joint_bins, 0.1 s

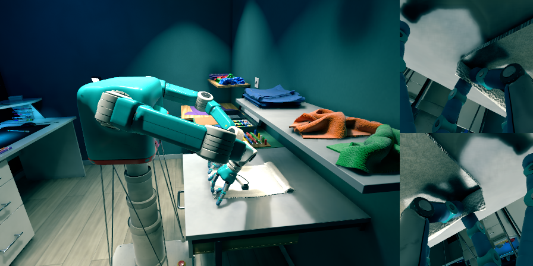R joints 70 34 -91 79 112 -84 -136, 349 -151 776, -60 1 -80, -79 -15 59, 0, tips 0 -13 120, 75 0 122, 0 1 123, -76 0 122. L joints 74 19 -93 67 -65 84 46, 355 66 774, -60 1 -80, 79 -17 -59, 0, tips 0 14 120, 75 0 122, 0 0 123, -81 0 120. Torso joints 435. Base. Camera 267 -899 1298, 4 94 -33, 100 -5 -3

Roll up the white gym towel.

129 130 129 132 124 132 131 0 128 128 128 128 128 128 128 128 128 128 128 128 130 131 127 136 123 122 132 0 128 128 128 128 128 128 128 128 128 128 128 128 128 128 128 128
